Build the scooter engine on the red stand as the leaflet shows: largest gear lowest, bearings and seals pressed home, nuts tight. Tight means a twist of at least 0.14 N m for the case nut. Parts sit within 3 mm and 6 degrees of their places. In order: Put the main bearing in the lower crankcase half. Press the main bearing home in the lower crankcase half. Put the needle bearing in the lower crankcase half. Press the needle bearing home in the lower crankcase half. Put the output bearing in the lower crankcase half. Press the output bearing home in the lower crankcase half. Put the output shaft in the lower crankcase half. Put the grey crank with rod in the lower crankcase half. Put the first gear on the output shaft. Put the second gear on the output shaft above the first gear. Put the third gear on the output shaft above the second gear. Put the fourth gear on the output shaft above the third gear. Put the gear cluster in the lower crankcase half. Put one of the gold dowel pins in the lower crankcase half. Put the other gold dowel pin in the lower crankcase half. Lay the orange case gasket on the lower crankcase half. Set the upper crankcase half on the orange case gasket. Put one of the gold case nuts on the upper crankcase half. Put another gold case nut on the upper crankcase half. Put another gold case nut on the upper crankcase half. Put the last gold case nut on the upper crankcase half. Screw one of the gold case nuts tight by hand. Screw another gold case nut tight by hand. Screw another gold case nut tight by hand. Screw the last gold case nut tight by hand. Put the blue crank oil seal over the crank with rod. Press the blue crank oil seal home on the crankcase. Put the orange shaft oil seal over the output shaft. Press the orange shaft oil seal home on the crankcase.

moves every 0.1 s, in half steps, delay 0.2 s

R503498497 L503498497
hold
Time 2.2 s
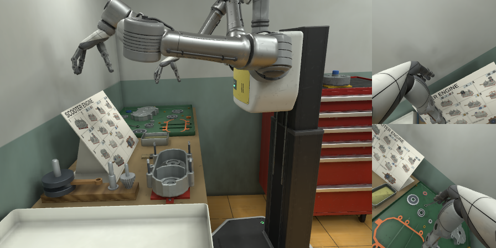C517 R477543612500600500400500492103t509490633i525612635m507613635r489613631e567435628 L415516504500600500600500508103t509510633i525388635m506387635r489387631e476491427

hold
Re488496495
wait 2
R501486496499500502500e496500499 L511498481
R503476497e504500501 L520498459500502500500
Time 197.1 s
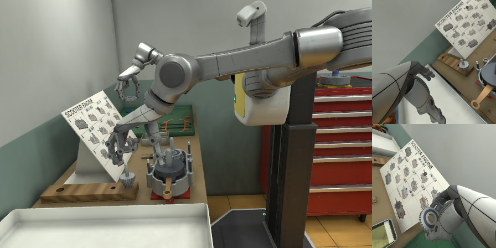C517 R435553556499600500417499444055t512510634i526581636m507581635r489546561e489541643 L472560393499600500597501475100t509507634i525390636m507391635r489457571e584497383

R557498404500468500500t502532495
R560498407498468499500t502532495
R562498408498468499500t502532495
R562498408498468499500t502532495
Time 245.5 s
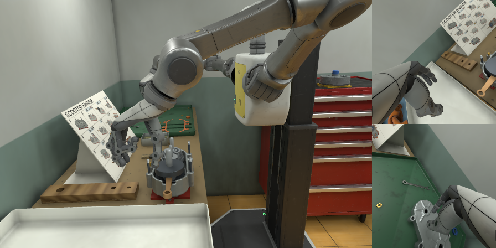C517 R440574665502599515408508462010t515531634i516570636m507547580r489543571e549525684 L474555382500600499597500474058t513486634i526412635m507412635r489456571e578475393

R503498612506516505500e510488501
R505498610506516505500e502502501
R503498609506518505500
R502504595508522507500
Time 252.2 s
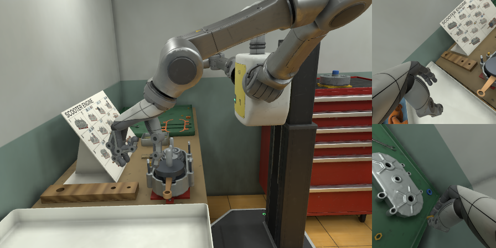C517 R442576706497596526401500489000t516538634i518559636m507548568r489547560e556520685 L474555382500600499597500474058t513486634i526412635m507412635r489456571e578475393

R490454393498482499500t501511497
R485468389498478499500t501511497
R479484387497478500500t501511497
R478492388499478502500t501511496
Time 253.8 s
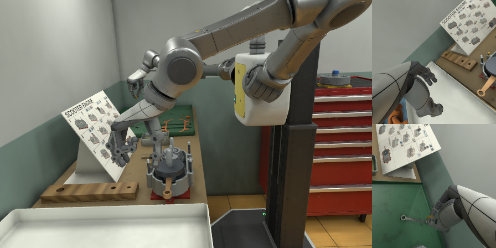C517 R428563612484596521420501440000t516538634i518559635m507548568r489547560e518538672 L474555382500600499597500474058t513486634i526412635m507412635r489456571e578475393

R515496386498482499500t501511497
R519498387497482500500t501511497
R521498388499482502500t501511496
R525500389500484500500t501511496
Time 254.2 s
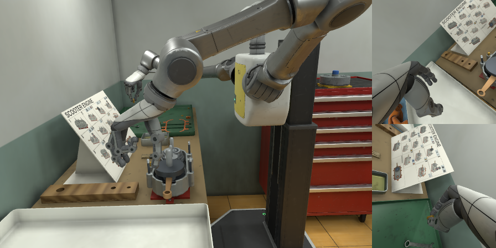C517 R430563588482597519429501430000t516538634i518559635m507548568r489547560e506542662 L474555382500600499597500474058t513486634i526412635m507412635r489456571e578475393

R528498389498484499500t501511497
R529498390497484500500t501511497
R534498391499484502500t501511497
R536500391500484500500t501511496
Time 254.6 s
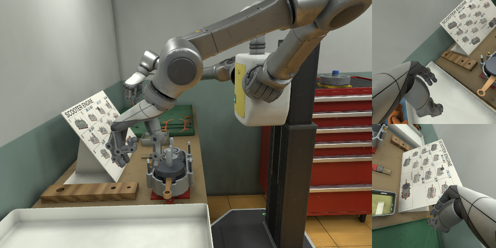C517 R434563567480597517436501423000t517538634i518559635m507548568r489547560e497544652 L474555382500600499597500474058t513486634i526412635m507412635r489456571e578475393

R538498392498484499500t501511496
R539498394498484499500t501511497
R542498394499486502500t501511497
R544498395499486502500t501511497
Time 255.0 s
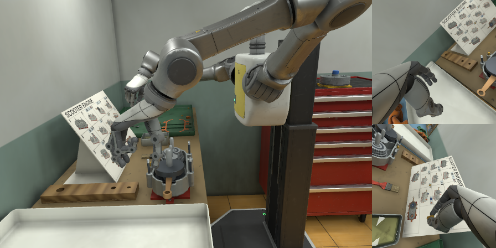C517 R441563543479597515446501416000t517538634i518559635m507548568r489547560e486545637 L474555382500600499597500474058t513486634i526412635m507412635r489456571e578475393

R543498399499484502500t501511496
R542498404498484499500t501511496
R537498415498486499500t501511497
R532498427499488502500t501511497
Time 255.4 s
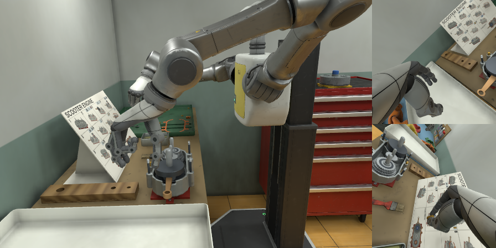C517 R451563518477596512456501410000t517538634i518559635m507548568r489547560e477545615 L474555382500600499597500474058t513486634i526412635m507412635r489456571e578475393

R526498443499490502500t501511497
R520498456498492499500t501511496
R513498476498496499500t501511496
Rt501511497
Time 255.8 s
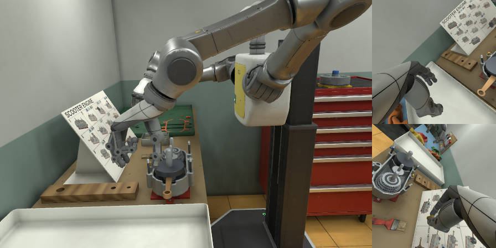C517 R456563503476597510464501407000t516538634i518559635m507548568r489547560e474545604 L474555382500600499597500474058t513486634i526412635m507412635r489456571e578475393

Rt501511497
Rt501511497
Rt501511496
Rt501511496
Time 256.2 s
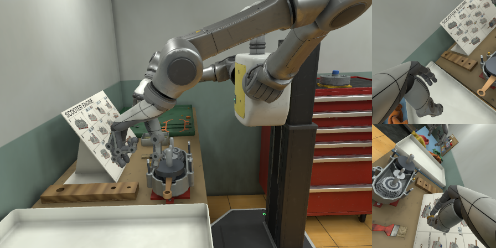C517 R457563501476597510465501406000t516538634i518559635m507548568r489547560e474545603 L474555382500600499597500474058t513486634i526412635m507412635r489456571e578475393

Rt501511497
R502500504t501511497
Rt501511497
Rt501511496
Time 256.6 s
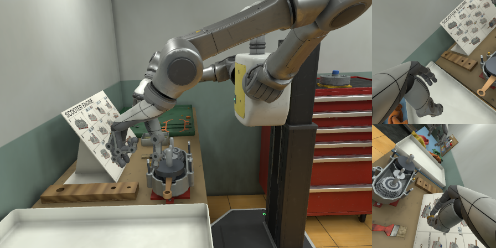C517 R457563501476597509465500406000t516538634i518559635m507548568r489547560e474545603 L474555382500600499597500474058t513486634i526412635m507412635r489456571e578475393

Rt501511496
Rt501511497
Rt501511497 B498502500
Rt501511497 B490508500
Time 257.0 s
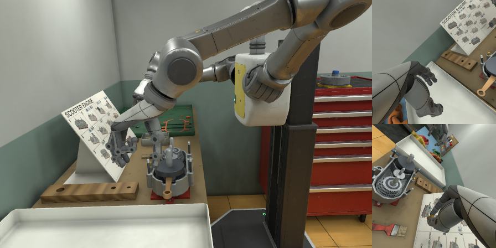C517 R457563501476597509465500406000t517538633i518559635m507548568r489547560e474545603 L474555382500600499597500474058t513486634i526412635m507412635r489456571e578475393

Rt501511496 B479516500
Rt501511496 L508498497502500501500 B469525499
Rt501511497 B461532499
Rt501511497 B454537500
